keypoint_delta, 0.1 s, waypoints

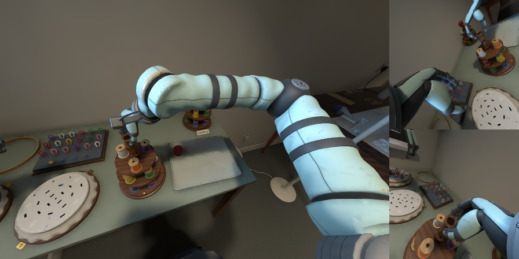R -159 289 238, -23 95 -22, -66 1 75, 22, tips 13 21 104, 20 55 105, 6 55 105. L -390 248 133, 1 100 0, -27 0 -96, 39, tips 12 -13 104, 20 -65 105, 5 -65 105. Base. Head -20 31. Camera 519, 6 71 70, 100 -9 0

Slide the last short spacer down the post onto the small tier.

R501506500490499511509499489t501518495i498490497m499493498 L500500501500500495502500504t500500500i500499500m500500500 B500499500 E502500
